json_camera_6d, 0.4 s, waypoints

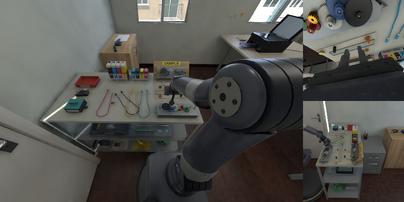R 132 -48 693, 0 16 99, -100 1 0, 28. Base. Head 0 50. Camera 594, 0 -64 -77
{"arm": {"position": [0.132, -0.048, 0.693], "rotation": [0.015, 0.987, -0.159, -1.000, 0.015, 0.001], "gripper": 0.028}, "base": [0.000, 0.000, 0.000], "head": [-0.001, 0.871]}

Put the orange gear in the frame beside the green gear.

{"arm": {"position": [0.074, -0.081, 0.735], "rotation": [0.134, 0.976, -0.171, -0.988, 0.118, -0.102], "gripper": 0.028}, "base": [0.000, 0.000, 0.000], "head": [0.000, 0.871]}
